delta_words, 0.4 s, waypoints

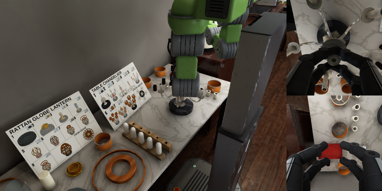R 360 595 1429, 0 100 0, -65 0 -76, 22, tips 18 -19 147, 18 19 147, -18 19 147, -18 -19 147. L 193 680 1104, -3 100 -1, -72 -1 69, 0, tips 18 6 146, 18 0 143, -18 -9 148, -18 0 144. Base. Camera 923, -5 58 81, 100 8 0

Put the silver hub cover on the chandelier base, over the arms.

R right 0 tipaway 0 close 1t500500500i500500500m500500500r500500500 L down 12 near 1 tipaway 0t501484491i500518489m500528483r500480487 B500500500
